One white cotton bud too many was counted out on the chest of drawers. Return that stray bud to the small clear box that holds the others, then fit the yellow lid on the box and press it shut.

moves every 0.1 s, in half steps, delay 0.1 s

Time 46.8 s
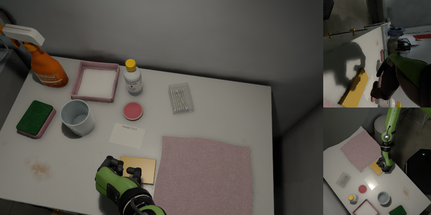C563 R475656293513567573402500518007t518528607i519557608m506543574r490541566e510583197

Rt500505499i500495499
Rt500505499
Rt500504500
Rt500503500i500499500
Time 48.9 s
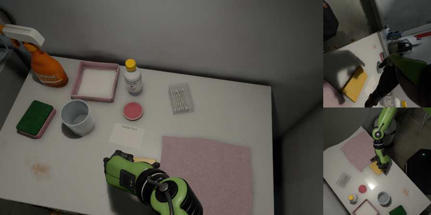C563 R481649293504582557401498510072t515487623i515605624m506543574r490541566e505571204

R506490499493498499500
R503496500
R500498500
hold
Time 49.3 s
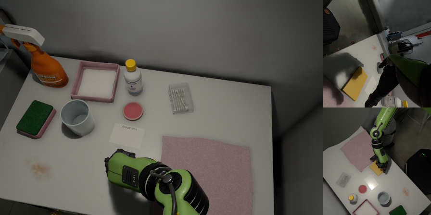C563 R482647292503585553400498509072t515487623i515605624m506543574r490541566e503569206

hold
R500504500
R500518500e500518500
R500534500e500536500
R500544500e500544500
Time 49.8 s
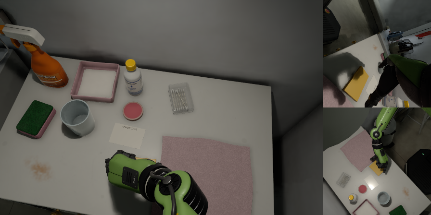C563 R482650292503585553400498509072t515487623i515605624m506543574r490541566e504570206

R500546500e502544501
R499544502e500542500
R499534502e498538499
R499516502e498522499
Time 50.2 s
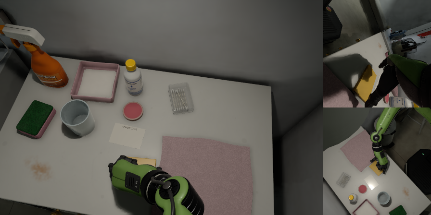C563 R482660292503585553400498509072t515487623i515605624m506543574r490541566e504580206

R500502500
hold
hold
hold
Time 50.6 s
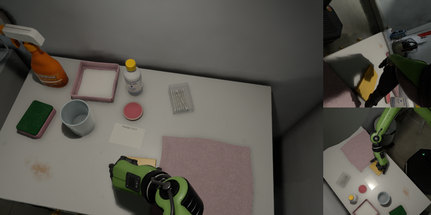C563 R482661292503585553400498509072t515487623i515605624m506543574r490541566e503583206

R500512500503502500500
R498520499506502499500
R498524499508500499500
R497522497508500499500
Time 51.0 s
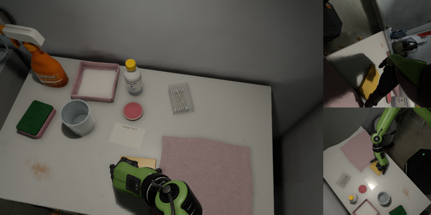C563 R482664292504583556401498510072t515487623i515605624m506543574r490541566e504584205

R496516499508500499500
R496512499508500499500
hold
Rt503503501
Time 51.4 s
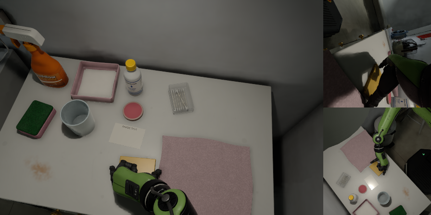C563 R481667292505579561400498510074t513485622i515605624m506543574r490541566e507588203

hold
hold
Rt503512503i500496501
R498502499
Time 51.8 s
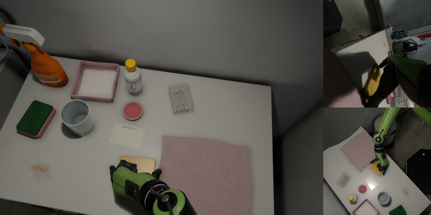C563 R481667292505579561400499510074t513486622i515605624m506543574r490541566e507589203

Rt503511502i500491501
Rt504508501i500492501
Rt504507502
Rt503518502i500484502m500500498r500500498
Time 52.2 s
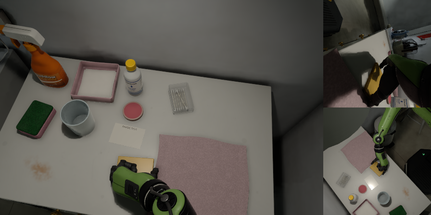C563 R481667292505579561400499510064t512493623i515600625m506543574r490541566e507588203

Rt504527502i501474502m500500497r500500497
Rt504530502i501472502m500500497r500500497
Rm500500497r500500497
Rm500500497r500500497
Ri501473501m500500497r500500497
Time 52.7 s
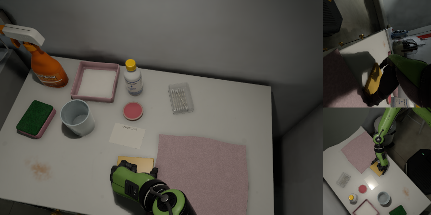C563 R481667292505579561400499510062t511494624i515598625m506543570r490541562e507588203

Rm500500497r500500497
hold
Rm501500497r500501497
R500492500e501492498
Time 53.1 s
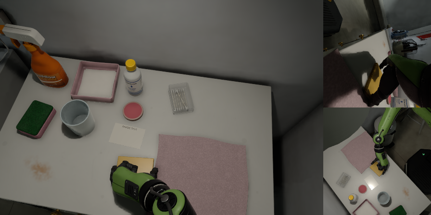C563 R481667292505579561400498510062t511494623i515598625m506544566r490541558e507589203

R500478500e501478498
R501466498m500501498r500501499e501468498
R500466497e503464500
R498478499e503474503
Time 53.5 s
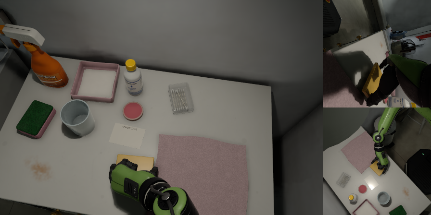C563 R481661292504579561400498510063t514494624i515598625m507544564r490542556e507584203

R500494500
hold
hold
hold
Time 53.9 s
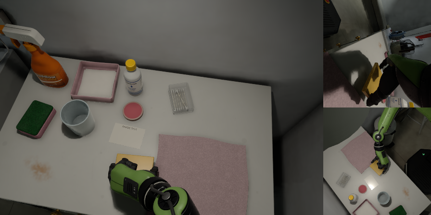C563 R481660292504579561401498510063t514494624i515598625m507545563r490543556e507582203

hold
R499490502e500488500
R500474500e500474500
R498458499e500460500
R498450499e500452500
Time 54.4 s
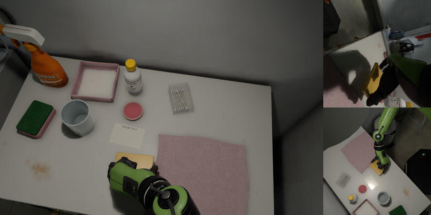C563 R481657292504579561400498510063t514494624i515598625m507545563r490543556e507579203

R500448500e498452499
R500454500e500454500
R500466500e502462501
R500482500e502478501
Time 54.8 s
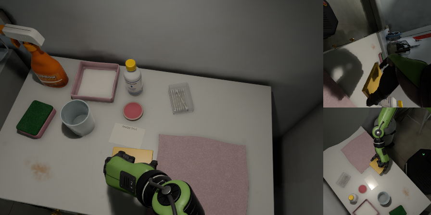C563 R481646292504579561400498510063t514494624i515598625m507545563r490543556e507568203

R500496500e501492498
Re500498500
hold
hold
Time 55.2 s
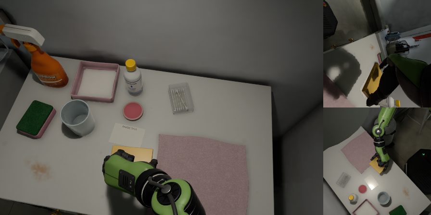C563 R481644292504579561401498510063t514494624i515598625m507545563r490543556e507566203

R502504504509512505500
R505510507518522512500
R508512506523526513500
R509512508521526512500
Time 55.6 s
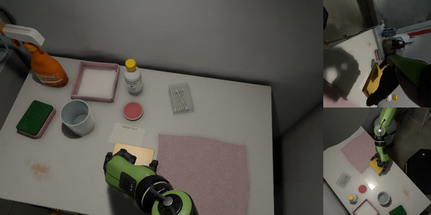C563 R482645293507574567402491520063t514494624i515598625m507545563r490543556e510572198

R506512508521526512500
R504512508521526512500
R504510508521528512500
R506508508521528512500
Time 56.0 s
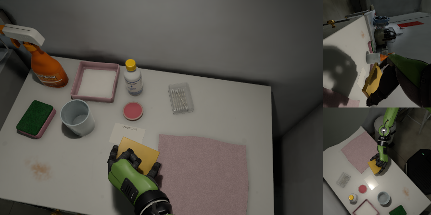C563 R483647295515564576410477537063t514494624i515598625m507545563r490543556e514589188

R505508509520528511500
R504508508520528511500
R505506509518528512500
R505504509518528512500
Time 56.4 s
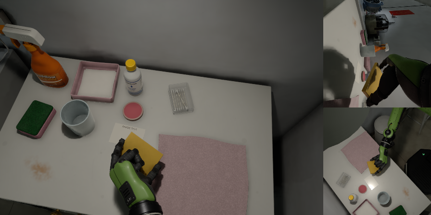C563 R485649297526554580422463551063t514494624i515598625m507545563r490543556e512611180

R503502513517530511500
R503500515515532510500
R506498518512532510500
R505494522511532509500
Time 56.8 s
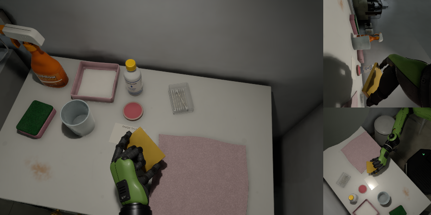C563 R487649300540548578440450562063t514494624i515598625m507545563r490543556e504636177

R505496528508534509500
R508500538504536508500
R509504552496534507500
R511504566488532508500
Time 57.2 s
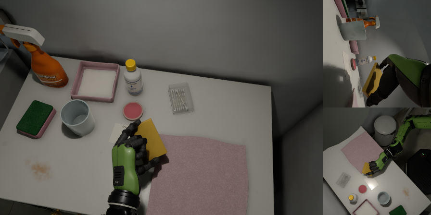C563 R489649307556548567461444573063t514494624i515598625m507545563r490543556e488660186

R515502572479528506500
R520496573474522507500
R523492566471518507500
R528490557466514506500
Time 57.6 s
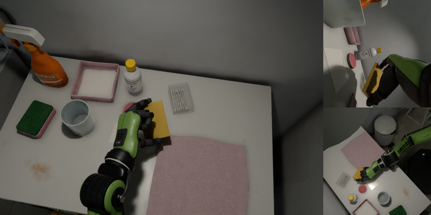C563 R493649322564561546479456587063t514494624i515598625m507545563r490543556e469670214

R530488551465510505500
R533486548466508506500
R536486545466506506500
R537486543465504508500
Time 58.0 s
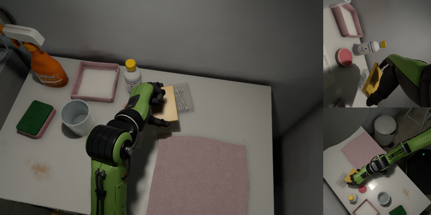C563 R500648332564573524487480597063t514494624i515598625m507545563r490543556e465660237

R536488545467502509500
R534492544467500509500
R534500541468498510500
R529504537473496511500
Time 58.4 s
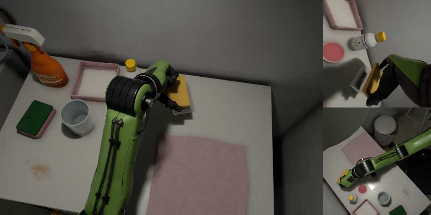C563 R508646341559581503489505599063t514494624i515597625m507545563r490543556e466642254

R521508528478494508500
R514508517485494506500
R508508509492498504500
R503506505496498502500
